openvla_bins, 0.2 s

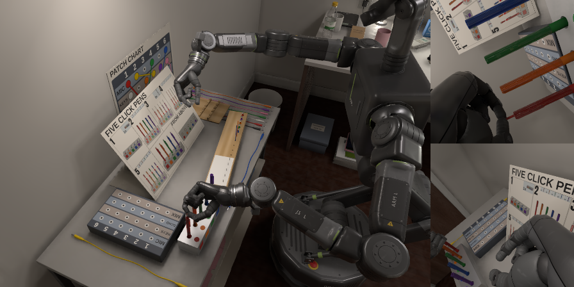R -74 -134 1047, 33 93 -18, -94 32 -9, 4, tips 15 33 124, 16 61 125, 6 43 75, -10 40 66, -21 39 60. L -83 194 870, -77 60 -22, 60 57 -57, 0, tips 18 -39 106, 19 -52 108, 7 -44 64, -10 -43 57, -22 -41 52. Base. Camera 1695, 0 -71 -70

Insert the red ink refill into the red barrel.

128 128 128 128 128 128 11 128 128 128 128 128 128 128 128 128 128 128 128 128 128 128 128 130 130 128 128 128 0 128 128 128 128 128 128 128 128 128 128 128 128 128 128 128 128 128 128
